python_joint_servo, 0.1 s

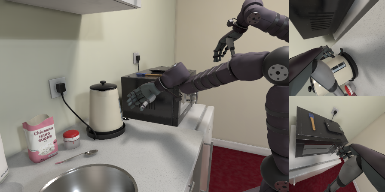R joints -43 26 26 61 -53 95 55, 482 83 309, 0 0 -100, 100 0 0, 114, tips 15 -24 137, 21 109 141, 4 109 141, -13 110 136, -28 111 118. L joints 43 -10 27 118 -78 38 4, 474 566 116, -12 82 -55, -97 2 24, 114, tips 15 48 121, 22 -133 124, 4 -134 124, -13 -134 118, -31 -134 100. Torso joints 329. Camera -271 767 391, 91 -31 -27, -33 -95 -1
right.servo_j([-0.759, 0.451, 0.455, 1.058, -0.919, 1.654, 0.966])
right.gripper.move(0.114)
right.move_thumb(0.015, -0.024, 0.137)
right.move_index(0.021, 0.109, 0.141)
right.move_middle(0.004, 0.109, 0.141)
right.move_ring(-0.013, 0.110, 0.136)
right.move_little(-0.028, 0.111, 0.118)
left.servo_j([0.755, -0.182, 0.468, 2.061, -1.358, 0.666, 0.068])
left.gripper.move(0.114)
left.move_thumb(0.015, 0.048, 0.121)
left.move_index(0.022, -0.133, 0.124)
left.move_middle(0.004, -0.134, 0.124)
left.move_ring(-0.013, -0.134, 0.118)
left.move_little(-0.031, -0.134, 0.100)
torso.move(0.329)

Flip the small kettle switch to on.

right.servo_j([-0.759, 0.452, 0.455, 1.058, -0.919, 1.653, 0.966])
left.servo_j([0.702, -0.278, 0.488, 2.064, -1.206, 0.739, -0.045])
left.move_thumb(0.015, 0.049, 0.120)
left.move_index(0.021, -0.134, 0.123)
left.move_ring(-0.013, -0.135, 0.118)
